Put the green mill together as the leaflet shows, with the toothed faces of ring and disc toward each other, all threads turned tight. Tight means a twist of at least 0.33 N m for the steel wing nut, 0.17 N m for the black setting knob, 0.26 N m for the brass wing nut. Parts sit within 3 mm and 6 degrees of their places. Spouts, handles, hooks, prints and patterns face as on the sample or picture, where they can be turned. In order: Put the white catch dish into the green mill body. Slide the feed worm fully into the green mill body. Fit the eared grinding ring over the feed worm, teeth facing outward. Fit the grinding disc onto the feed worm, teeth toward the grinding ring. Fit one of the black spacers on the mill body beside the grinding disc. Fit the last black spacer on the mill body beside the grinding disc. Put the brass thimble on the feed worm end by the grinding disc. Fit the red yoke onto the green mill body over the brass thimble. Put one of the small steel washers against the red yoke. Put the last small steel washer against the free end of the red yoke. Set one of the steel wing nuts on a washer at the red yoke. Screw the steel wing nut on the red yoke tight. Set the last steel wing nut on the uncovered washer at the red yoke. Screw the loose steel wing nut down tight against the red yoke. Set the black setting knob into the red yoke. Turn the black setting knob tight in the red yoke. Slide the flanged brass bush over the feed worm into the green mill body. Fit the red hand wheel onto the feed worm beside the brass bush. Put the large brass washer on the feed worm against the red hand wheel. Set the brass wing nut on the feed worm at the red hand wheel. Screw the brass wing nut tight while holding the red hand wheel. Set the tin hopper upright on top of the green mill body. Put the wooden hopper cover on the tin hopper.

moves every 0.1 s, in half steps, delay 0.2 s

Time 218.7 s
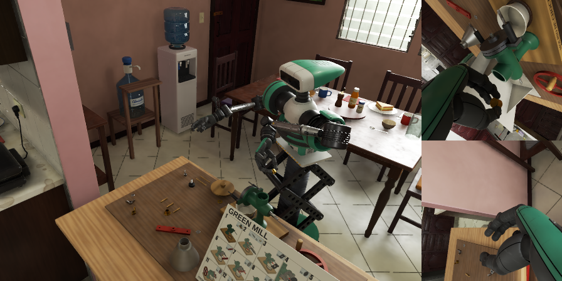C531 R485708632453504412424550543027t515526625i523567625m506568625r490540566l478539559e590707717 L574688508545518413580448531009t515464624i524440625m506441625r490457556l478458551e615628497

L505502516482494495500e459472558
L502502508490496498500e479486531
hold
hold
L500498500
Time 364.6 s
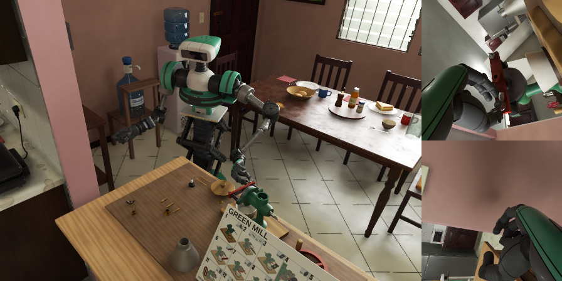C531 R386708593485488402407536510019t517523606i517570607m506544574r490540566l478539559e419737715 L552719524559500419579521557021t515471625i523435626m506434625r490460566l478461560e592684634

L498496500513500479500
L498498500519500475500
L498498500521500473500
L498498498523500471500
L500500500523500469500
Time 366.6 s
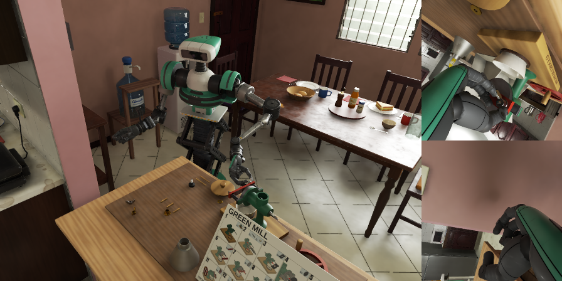C531 R386708593485488402407537510019t517523606i517570607m506544574r490540566l478539559e419737715 L551718523559499419568446550018t526471624i521432626m506443622r490460561l479461555e592678632

L498504500521500475500t490494499m500496502r500499497l500499498
L498504498523500471500t489495499i502505499m500497501r500499499
L500504500523498469500t488495499i502504499r500498500l500499500
L500502500523498469500t488496499m500498500r500499502l500500501
L500502500523500469500r500500503l500500502
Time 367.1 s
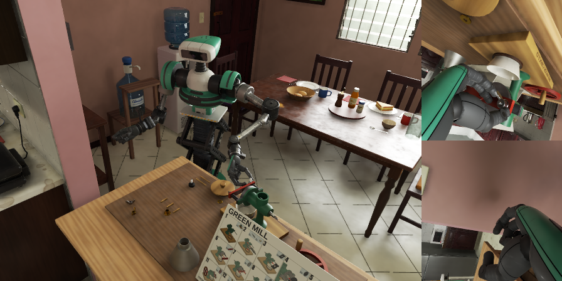C531 R386708593485488402407536510019t517523606i517570607m506544574r490540566l478539559e419737715 L551719523559500419556428541023t528473625i521433626m506437625r490459558l478460553e589677629

L500502500523500469500i503503499l501501503
L500502502523500471500t486493499i503504499m500501500
L500502502519498477500t487489498i502507499m500503499r500500499l501500500
L502502502513498481500t487484496i502509498m500505498r500499497l500499498
L502502502t486486497
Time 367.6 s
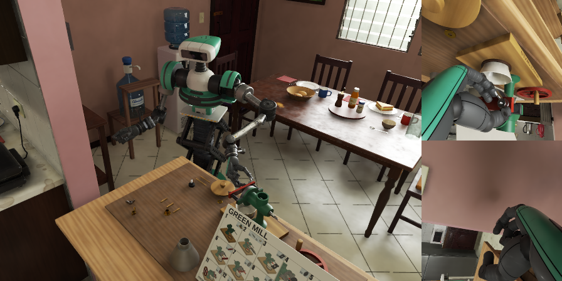C531 R386708593485488402407537510019t517523606i517570607m506544574r490540566l478539559e419737715 L550719522559500419538412527022t531472624i521433626m506437624r490459561l479460556e584677625

L502502502506500494500t485489498i502507498m500501500r500499497l500500498
Lt485492499m500498501r499499497l500499498
Lt485494499i503505499m500497501
L502502502504498496500t484496499i503504499m500497501r499500500
L502502502506498492500t484496500r500501502l500501501
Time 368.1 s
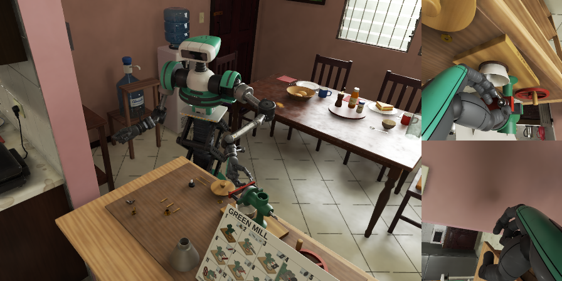C531 R386708593485488402407537510019t517523606i517570607m506544574r490540566l478539559e419737715 L550719522558500419535410525021t531472624i520433626m506438624r490458557l478459552e583677625

L502502502509498488500t484496500m500498501r500501503l501501502
L502502502513500481500t485492499i503505499m501500500l501501502
L500502502517500475500m500503500e477490483
L500500500519498473500
L500500500519498475500t484493499i503505499m500499500r500500499l500500499
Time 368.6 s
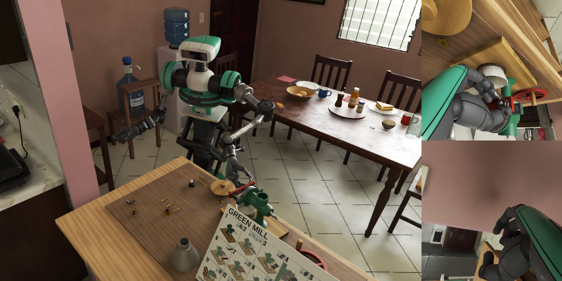C531 R386708593485488402407536510019t517523606i517570607m506544574r490540566l478539559e419737715 L550719522559500419524404517022t532473624i521433626m506438625r490459560l479460554e581676623

L502500502517500479500t483495499i503504499r500499500
L502500502513500483500m500499500r500500501l500500501
Lt482497500m500499500r500500502
Lt482493499i503505499m500502499
Lt483489498i502507499r500500499l501500499
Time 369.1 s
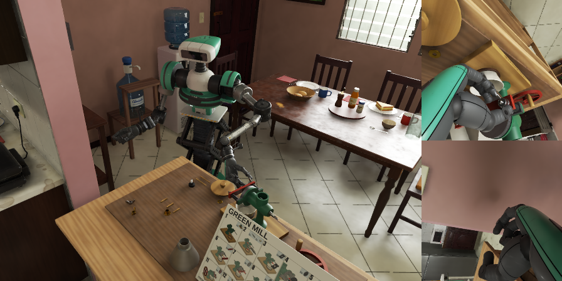C531 R386708593485488402407537510019t517523606i517570607m506544574r490540566l478539559e419737715 L550720522558501419513401509022t534472624i521433625m506437625r490459560l478460555e577675620

Lt483487498i502508499m500505499r500499497l501499498
hold
L502500502500498500500t483489498m500502500r500499497l500499498
L502500502494498506500t483493499i503507498m500499500
L502500502489500515500t482494500i503506499m500498501r500500499
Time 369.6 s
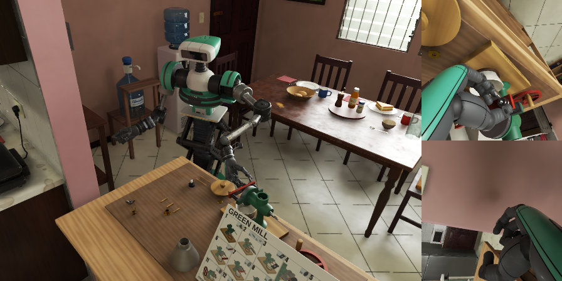C531 R386708593485488402407537510019t517523606i517570607m506544574r490540566l478539559e419737715 L550719522559501419514401510018t533470624i520432626m506442623r490458558l479459553e577675620

L504500502485500521500t483495500i503505499m500498501r500501501l500500501
L504500504483498523500t484496500i502504499m500496501r500501502l501501502
L504500502481498525500t486496499m500496501r500501503l501501503
L504500502481500527500t487497499i502503499r500501503
L504498502481500527500r500501503l500501502
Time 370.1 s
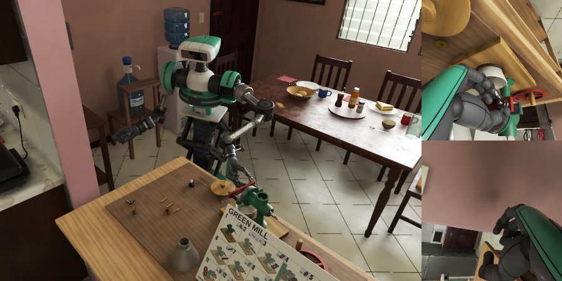C531 R386708593485488402407537510019t517523606i517570607m506544574r490540566l478539559e419737715 L551719522559500419535410525023t525473625i522433626m506437625r490459560l479460554e582676624

L502498502479500527500t491497499m500499500l500501502
L500498502479500527500r500500502
L500498502483500523500
L498498502487500519500t495494499i500504499m500501499
L492498510491500512500t497492498m500502499r500500498l500499499
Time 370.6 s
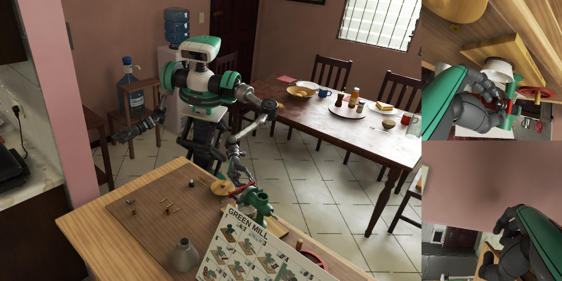C531 R386708593485488402407536510019t517523606i517570607m506544574r490540566l478539559e419737715 L551719523559500419554425539022t519472624i523434626m506436625r490459563l478461557e588677629

L485498519t498491498i500505499m500505499r500500497l501499498
L479500525t498493499m500504500l501499498
L479500525t497496499m500502500r500499498l500499498
L489498517t498506501i501497501m500495501r500501505l500501504
Lr500501505
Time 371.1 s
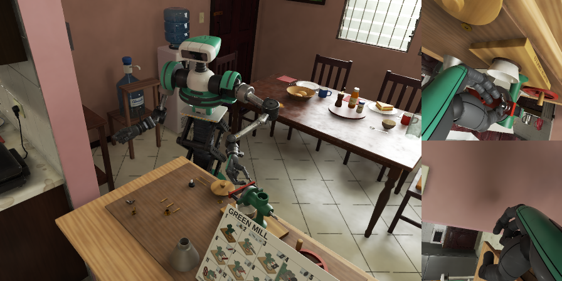C531 R386708593485488402407536510019t517523606i517570607m506544574r490540566l478539559e419737715 L548719527559500419557429542010t516465623i523439625m506440624r490459560l479459554e590677630

hold
Li500499500r500500502l500500502
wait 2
L498498500
L498498500
hold
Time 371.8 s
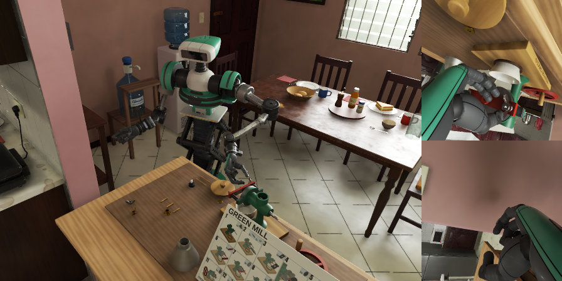C531 R386708593485488402407536510019t517523606i517570607m506544574r490540566l478539559e419737715 L547719528559500419557429541022t515472624i524435625m506435625r490460566l478461560e590677630

L500498500
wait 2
R509492518 L491494516
R518484539 L483484531t500503500i500497500m500497500
R527476563 L488458535t500504500i500496500m500495500
R536470578e537512560 L499432532i500496500m500496500
R538468588e541510566 L509412530
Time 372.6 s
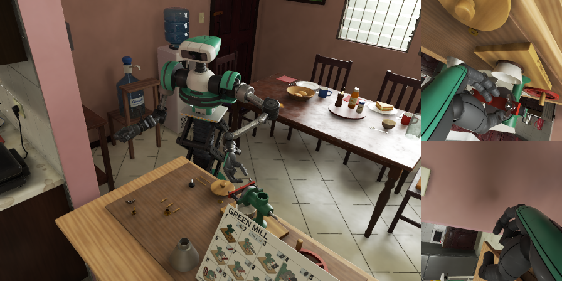C531 R388707598485488402407537510019t517523606i517570607m506544574r490540566l478539559e420739721 L545717531559500419557429541025t515473624i524433625m506433625r490460566l478461560e591676631

R538466586e531504567 L511408526
R531472571e517500555 L509422522
R522480551 L507442516
R511490526 L504470508
hold
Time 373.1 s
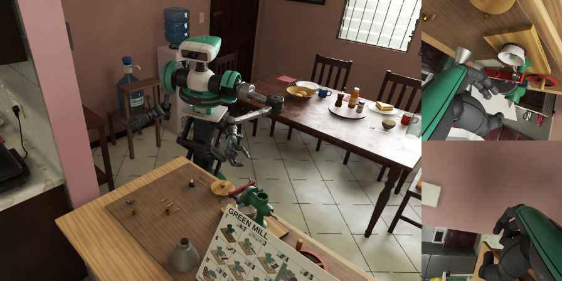C531 R397699619485488402407537510019t517523606i517570607m506544574r490540566l478539559e427740736 L547695539559500419557429541030t515476624i524430625m506430625r490460566l478461560e597671636

hold
R500500500
B500500499
B499499494
B498499484
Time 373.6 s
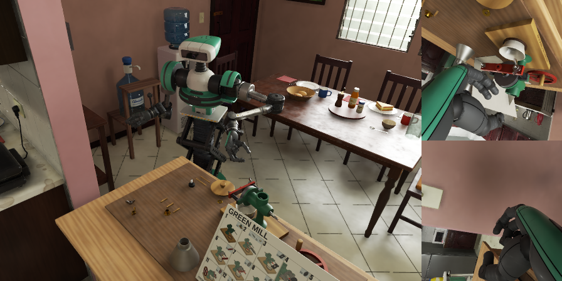C531 R398698620484488402407537510019t517523606i517570607m506544574r490540566l478539559e428740737 L547694539559500419557429542030t515476624i524430625m506430625r490460566l478461560e597671636

B496498472
B495498460
B493497450
B492496440
B491495432
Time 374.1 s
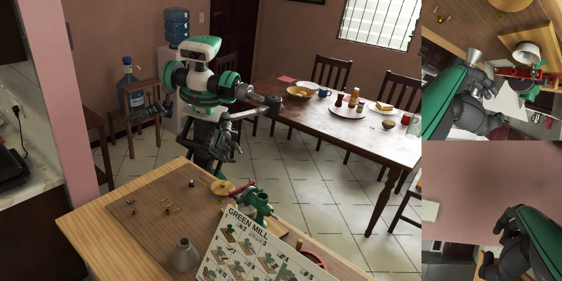C531 R389698631476488404409536519019t517523606i517570607m506544574r490540566l478539559e430740746 L531694536552500414560429536030t515476624i524430625m506430625r490460566l478461560e587671628

B490495426
B489496422
B488496419
B489495417
B489495418
